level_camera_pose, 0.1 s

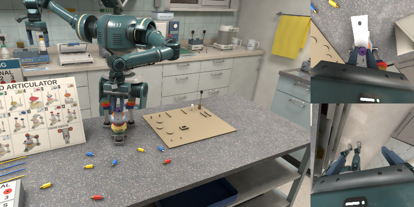R -649 258 1295, 0 100 0, -92 0 40, 110. L -153 461 911, 0 100 0, -98 0 18, 24. Base. Camera 600, 1 43 90, 100 -3 0
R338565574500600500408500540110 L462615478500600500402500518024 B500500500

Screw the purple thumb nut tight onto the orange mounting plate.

R338565573500600500408500540110 L462618478500600500424500564000
